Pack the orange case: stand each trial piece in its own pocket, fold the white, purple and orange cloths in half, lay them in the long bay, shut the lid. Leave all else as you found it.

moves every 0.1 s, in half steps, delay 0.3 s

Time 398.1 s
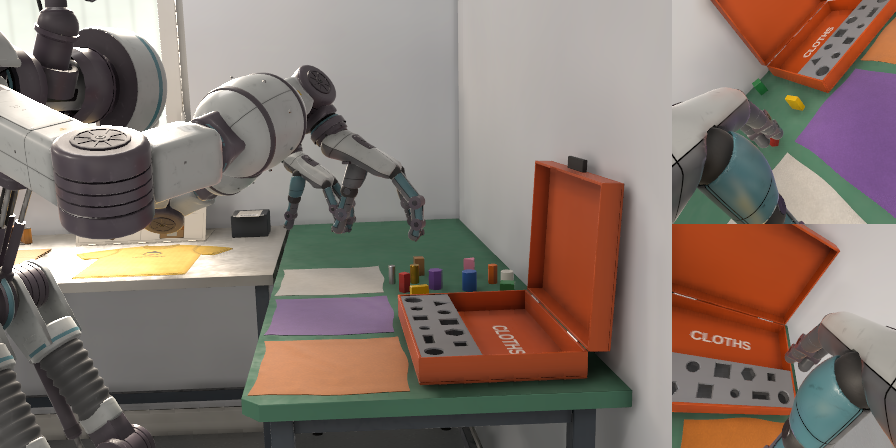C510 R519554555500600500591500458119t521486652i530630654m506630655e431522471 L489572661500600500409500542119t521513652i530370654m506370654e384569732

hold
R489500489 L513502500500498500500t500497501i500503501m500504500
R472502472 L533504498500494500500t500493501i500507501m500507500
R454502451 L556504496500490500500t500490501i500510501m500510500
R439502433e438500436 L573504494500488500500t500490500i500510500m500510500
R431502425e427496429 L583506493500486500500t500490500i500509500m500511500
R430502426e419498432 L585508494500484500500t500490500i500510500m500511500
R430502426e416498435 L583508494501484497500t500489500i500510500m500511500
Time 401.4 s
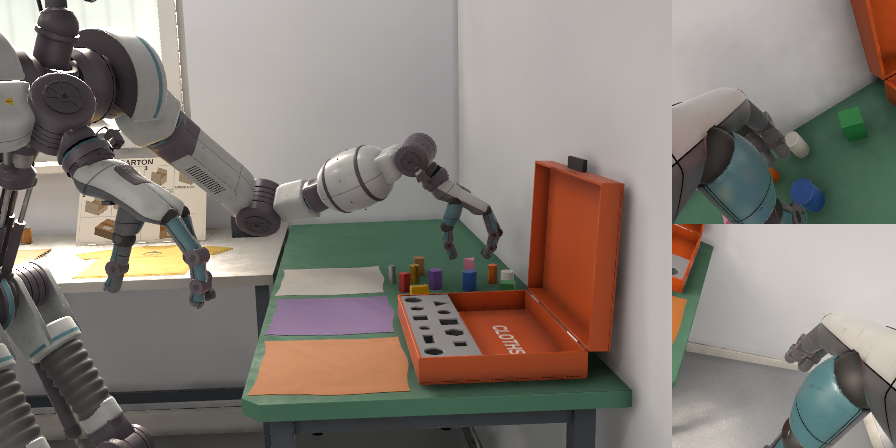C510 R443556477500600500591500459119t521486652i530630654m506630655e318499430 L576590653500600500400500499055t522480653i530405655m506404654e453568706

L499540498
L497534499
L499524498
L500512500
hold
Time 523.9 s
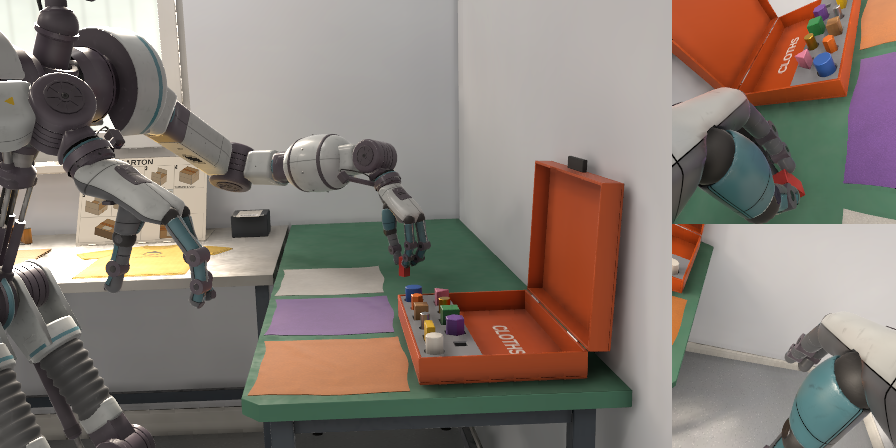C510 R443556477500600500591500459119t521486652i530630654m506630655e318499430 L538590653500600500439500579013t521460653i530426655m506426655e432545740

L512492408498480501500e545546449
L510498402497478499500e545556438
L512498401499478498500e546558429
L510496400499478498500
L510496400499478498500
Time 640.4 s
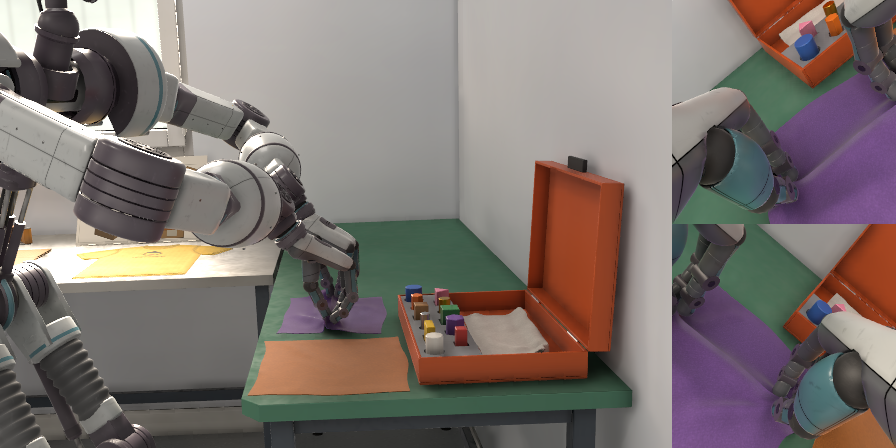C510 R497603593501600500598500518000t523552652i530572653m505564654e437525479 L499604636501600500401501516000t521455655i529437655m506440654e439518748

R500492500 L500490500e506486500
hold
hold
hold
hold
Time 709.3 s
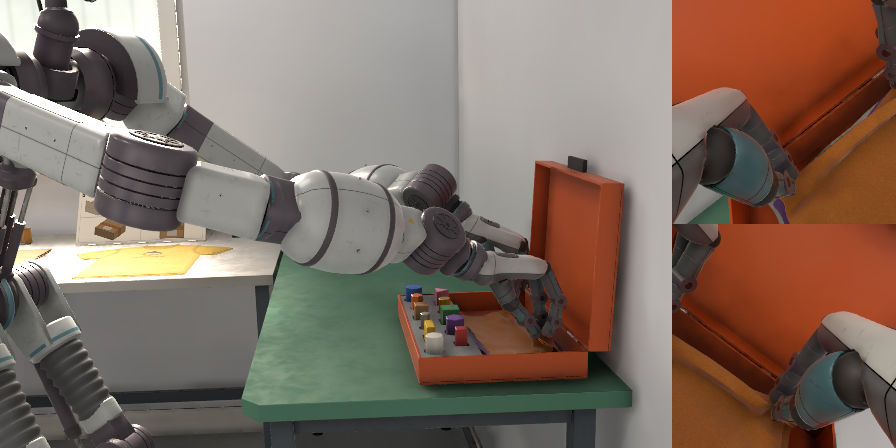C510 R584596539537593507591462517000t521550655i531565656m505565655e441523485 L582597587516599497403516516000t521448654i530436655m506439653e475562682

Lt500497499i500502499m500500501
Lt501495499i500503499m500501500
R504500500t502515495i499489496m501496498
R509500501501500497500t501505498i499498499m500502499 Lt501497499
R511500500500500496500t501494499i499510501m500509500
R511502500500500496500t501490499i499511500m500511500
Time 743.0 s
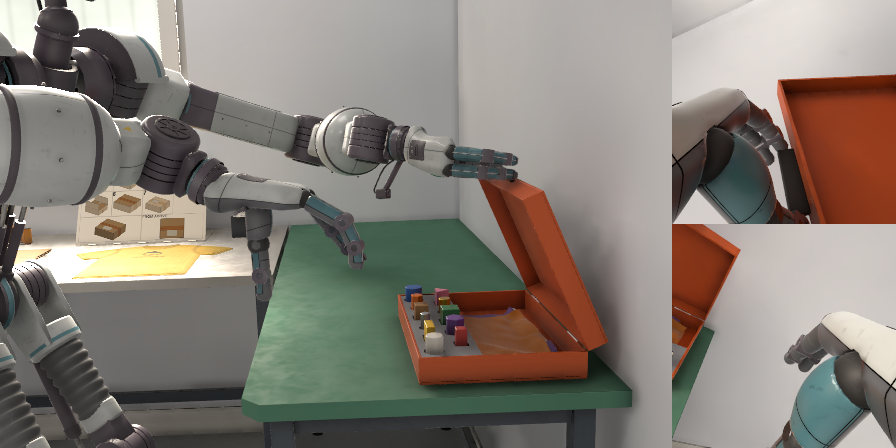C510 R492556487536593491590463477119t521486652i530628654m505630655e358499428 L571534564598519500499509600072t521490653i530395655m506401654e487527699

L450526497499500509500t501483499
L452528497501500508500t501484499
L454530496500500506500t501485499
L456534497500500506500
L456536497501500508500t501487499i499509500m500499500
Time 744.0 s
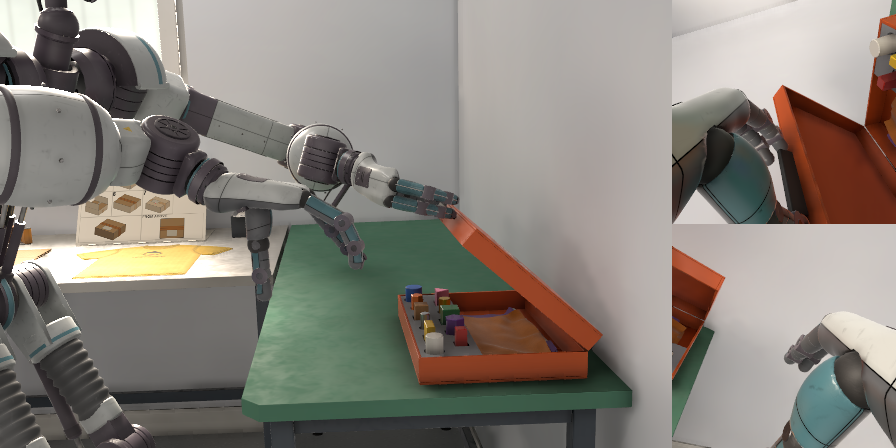C510 R492556487536593491590463477119t521486652i530628654m505630655e358499428 L546550564595531500498508600072t521490653i530395654m506401654e482533703

R500502500 L469546497500500506500t501484499m500501500
L473544497500500506500
L476544498500500506500
L478544498500500506500
L480544497500500506500
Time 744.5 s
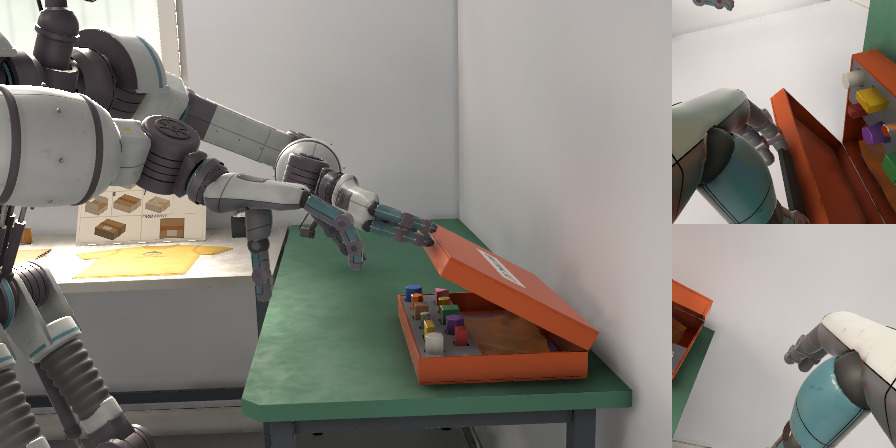C510 R492556488536593491590463477119t521486652i530628654m505630655e358499428 L536561563593536500497508600071t522490653i530395655m506401654e480537703

L483542496t501486499m500499500e495512498
L486540497500500504500e495510498
L489538498500500504500
L489538498501500504500t500486500i499509500
L490534497501500504500
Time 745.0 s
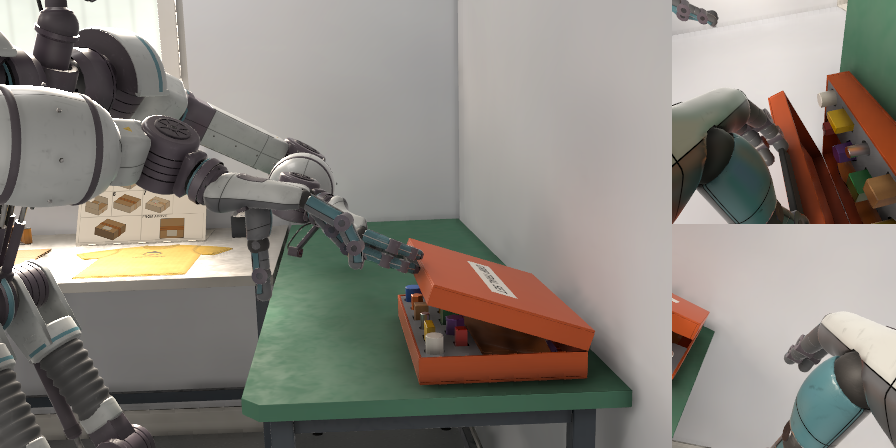C510 R492556488536593491590463477119t521486652i530628654m505630655e358499428 L530573563591541500497509600071t522490653i530395655m506401654e477543703

L493530498
L495528498499500503500t501484499
L497524497t501483499i500511499m500501500
L499518498501500502500t501482499
L501510497
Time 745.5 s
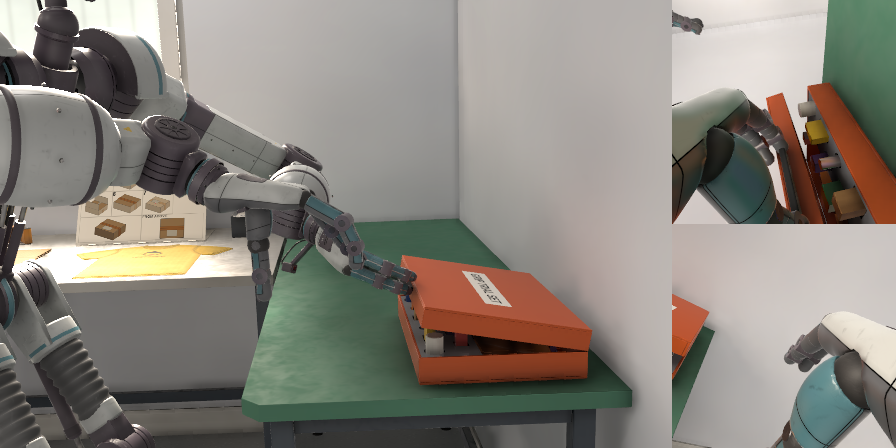C510 R492556488536593491590463477119t521486652i530628654m505630655e358499428 L528581563590543500496508600072t522490653i530395655m506401654e475546703

Lt501483499
hold
Lt500485499i499510500
hold
Li499509500m500499500
Lt500486499
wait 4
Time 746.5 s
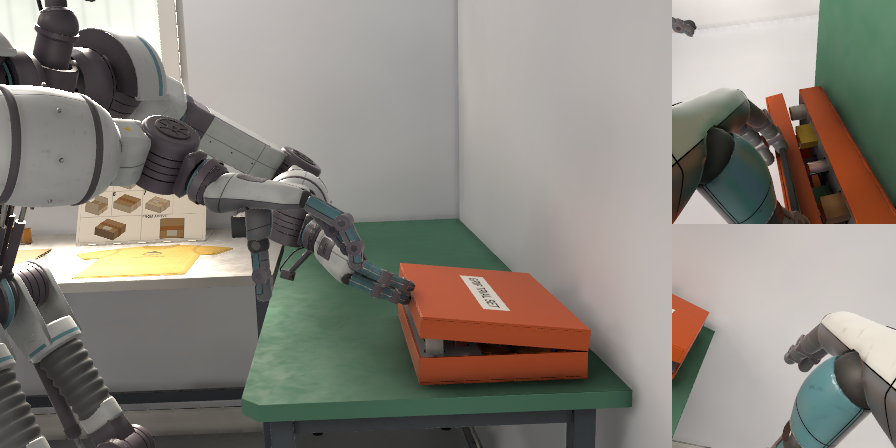C510 R492556488536593491590463477119t521486652i530628654m505630655e358499428 L527585563590544500496508600072t522490653i530395655m506401654e474548703

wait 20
L501506497
L499514498501500502500
L499520498
L499522498
L499522498499500503500
L499518498
L501514497
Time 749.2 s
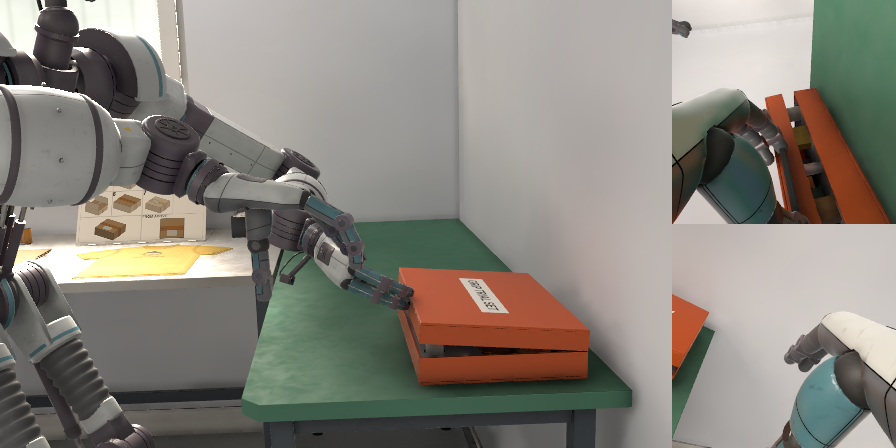C510 R492556488536593491590463477119t521486652i530628654m505630655e358499428 L526588563589545500496508600072t522490653i530395655m506401654e473549703

L501512497
L501510497
L501508497501500502500
hold
hold
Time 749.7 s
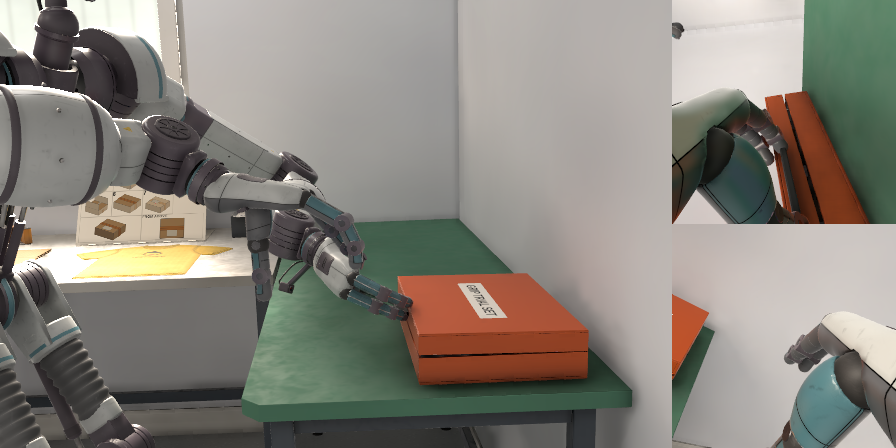C510 R492556488536593491590463477119t521486652i530628654m505630655e358499428 L526592563589546499496508600072t522490653i530395655m505401654e472551703

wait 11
Lt499485500i500509500
hold
hold
Lt499483499i500510499m501500500
Lt499482499i500511499m501501500
hold
hold
hold
hold
hold
hold
hold
Lt499483499i499509499
hold
hold
hold
Lt499484499
Lt500489500i500506500
Lt500498500i500501500m500500501
Lt500501500i500499500m500499500
hold
Li500499500m500498500
Lt499500500i500498500m500498500
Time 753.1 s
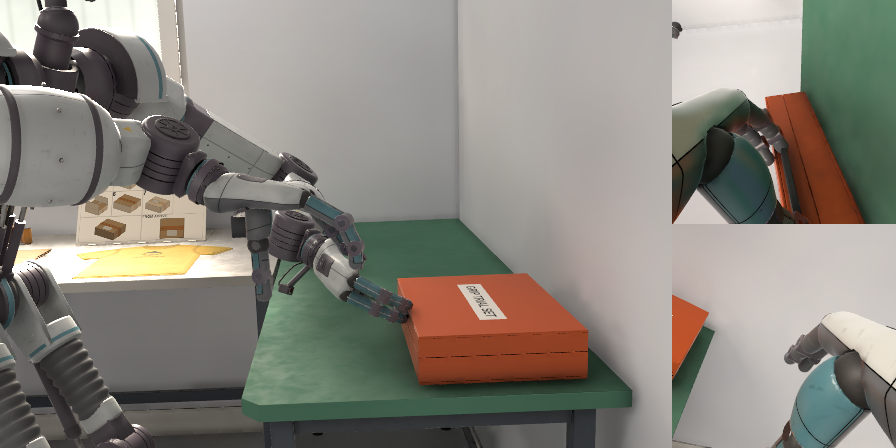C510 R492556488536593491590463477119t521486652i530628654m505630655e358499428 L526593563588547500496508600073t522492653i531395654m506401654e471552702

Lt500503500i500496500m500495500
Lt500506500i500493500m500487500
Lt500507500i499494500
Lt500503500m500493501
Lt500499500
hold
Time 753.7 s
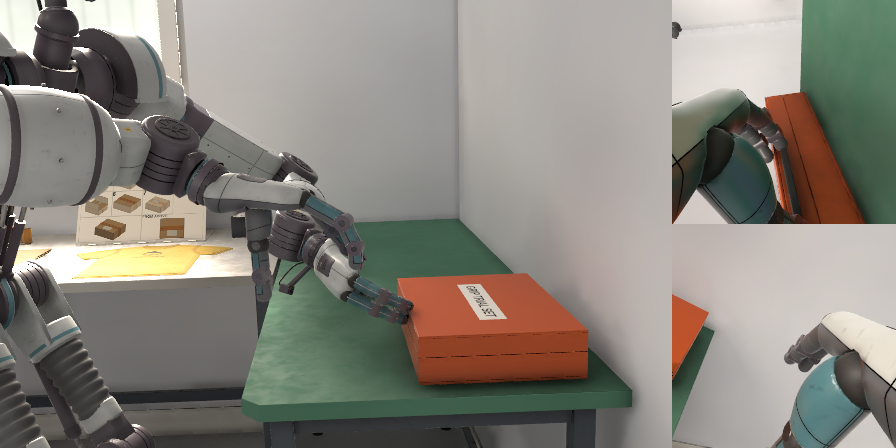C510 R492556487536593491590463477119t521486652i530628654m505630655e358499428 L526593563588547500496508600087t522497653i531389654m506391654e472552702

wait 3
L483490500t500501500i500498500m500498500e503494503
L464478501t500505500i500495500m500494500e502492506
L450464504t500508500i500492500m500491500
L445452506t500510500i500490500m500490500
L448444509t500510499i500491500m500489500
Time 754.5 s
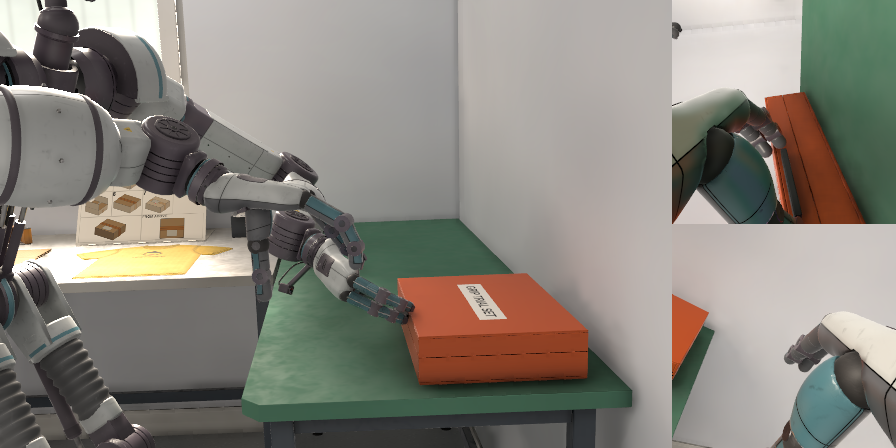C510 R492557487536593491590463477119t521486652i530628654m505630655e358499428 L525593563588547500496508600091t521498653i530386654m506387655e472551702

L454438513t500507499i500494500m500492500
L460434517t500504499i500496499e507474514
L462432518e511472513
L463432516e511474511
L463436516
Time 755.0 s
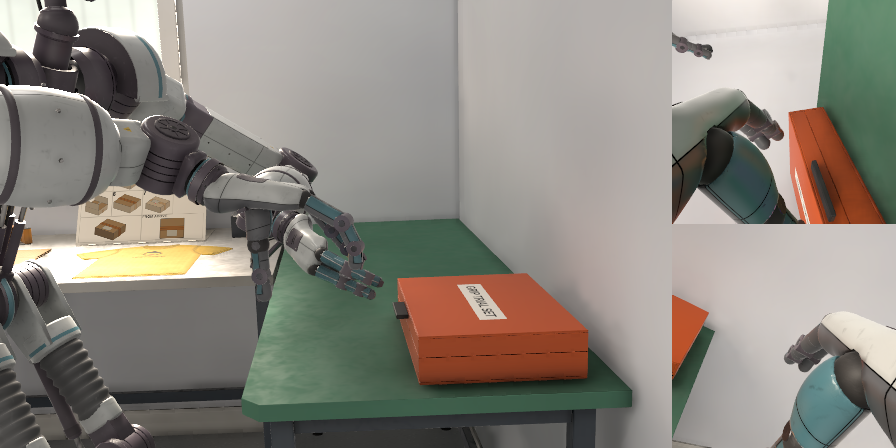C510 R492556487536593491590463477119t521486652i530628654m505630655e358499428 L511580565588547499496508600119t521512652i530372654m505371655e472548705

L473448512
L482468509
L493484505
hold
hold
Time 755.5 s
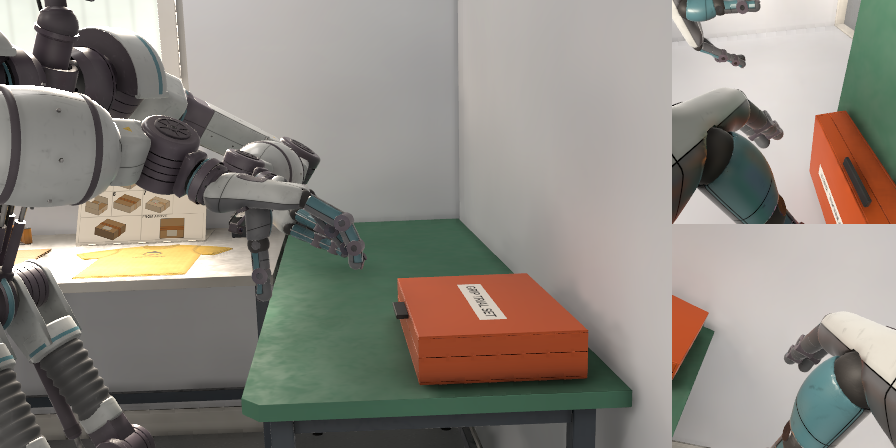C510 R492556487536593491590463477119t521486652i530628654m505630655e358499428 L502563570588547499496508600119t521514652i530371654m505370655e474542708

hold
hold
hold
hold
hold
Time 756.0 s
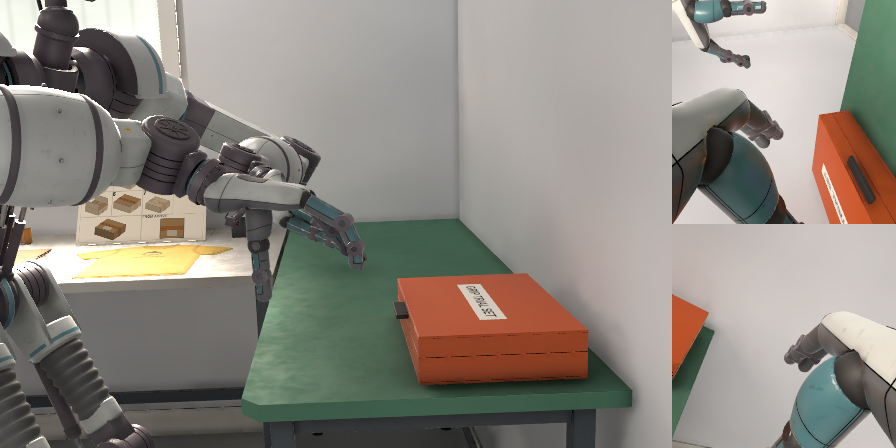C510 R492556487536593491590463477119t521486652i530628654m505630655e358499428 L501561570588547500496508600119t521514652i530371654m505370655e474541708

hold
hold
hold
hold
hold
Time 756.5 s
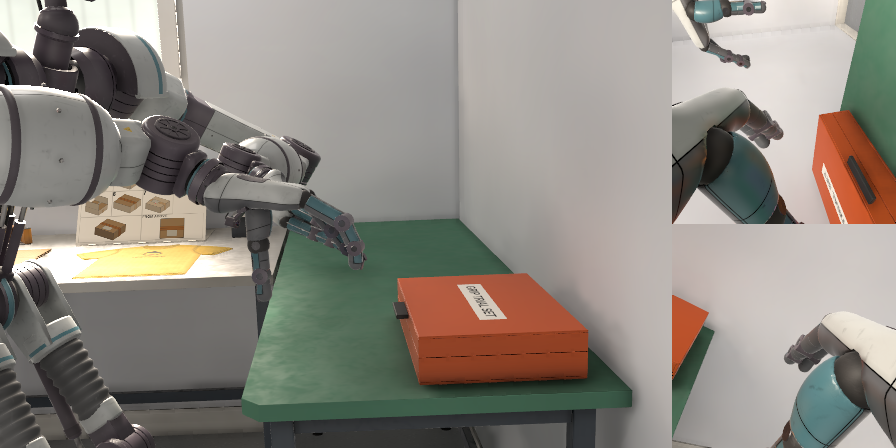C510 R492556487536593491590463477119t521486652i530628654m505630655e358499428 L501561570588547500496508600119t521514652i530371654m505370655e474541708

done
